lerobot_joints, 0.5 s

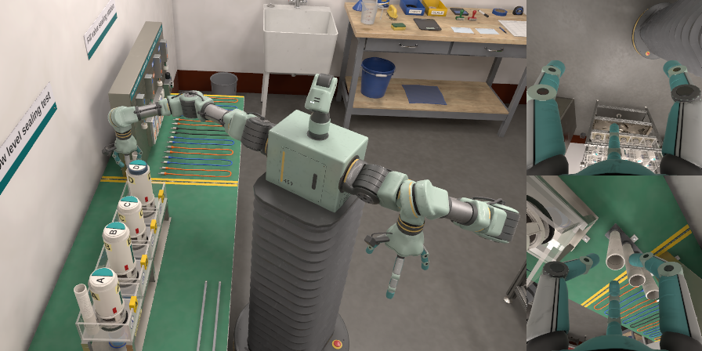R joints 116 107 -118 69 116 -101 125, 179 -761 220, 0 0 -100, -65 -76 0, 50, tips 0 -33 147, 28 17 147, -28 16 147. L joints 152 75 -115 118 -120 149 -120, 303 399 527, 0 0 -100, -26 -97 0, 142, tips 0 82 147, 71 -41 147, -71 -41 147. Torso joints 494. Base. Camera 1158 539 1447, -65 -42 -63, -57 82 5
{"right_j1.pos": 115.7, "right_j2.pos": 107.0, "right_j3.pos": -118.5, "right_j4.pos": 68.6, "right_j5.pos": 116.0, "right_j6.pos": -101.2, "right_j7.pos": 125.3, "right_grip.pos": 35, "right_thumb_x.pos": 0.0, "right_thumb_y.pos": -33.0, "right_thumb_z.pos": 146.9, "right_index_x.pos": 28.3, "right_index_y.pos": 16.5, "right_index_z.pos": 146.8, "right_middle_x.pos": -28.2, "right_middle_y.pos": 16.5, "right_middle_z.pos": 146.8, "left_j1.pos": 151.8, "left_j2.pos": 74.9, "left_j3.pos": -115.1, "left_j4.pos": 118.2, "left_j5.pos": -120.0, "left_j6.pos": 148.6, "left_j7.pos": -119.6, "left_grip.pos": 100, "left_thumb_x.pos": 0.0, "left_thumb_y.pos": 82.0, "left_thumb_z.pos": 146.6, "left_index_x.pos": 71.1, "left_index_y.pos": -41.0, "left_index_z.pos": 146.5, "left_middle_x.pos": -71.1, "left_middle_y.pos": -41.0, "left_middle_z.pos": 146.5, "t1.pos": 493.9, "forward.pos": 0.0, "left.pos": 0.0, "turn_left.pos": 0.0}

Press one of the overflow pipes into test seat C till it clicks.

{"right_j1.pos": 120.8, "right_j2.pos": 105.9, "right_j3.pos": -133.2, "right_j4.pos": 65.1, "right_j5.pos": 113.7, "right_j6.pos": -88.2, "right_j7.pos": 118.8, "right_grip.pos": 35, "right_thumb_x.pos": 0.0, "right_thumb_y.pos": -33.1, "right_thumb_z.pos": 146.9, "right_index_x.pos": 29.0, "right_index_y.pos": 16.5, "right_index_z.pos": 147.1, "right_middle_x.pos": -28.3, "right_middle_y.pos": 17.0, "right_middle_z.pos": 147.0, "left_j1.pos": 151.9, "left_j2.pos": 74.8, "left_j3.pos": -115.2, "left_j4.pos": 118.1, "left_j5.pos": -120.1, "left_j6.pos": 148.7, "left_j7.pos": -119.7, "left_grip.pos": 100, "left_thumb_x.pos": 0.0, "left_thumb_y.pos": 82.0, "left_thumb_z.pos": 146.6, "left_index_x.pos": 71.1, "left_index_y.pos": -41.1, "left_index_z.pos": 146.5, "left_middle_x.pos": -71.1, "left_middle_y.pos": -41.0, "left_middle_z.pos": 146.5, "t1.pos": 493.3, "forward.pos": -0.1, "left.pos": 0.0, "turn_left.pos": 0.0}
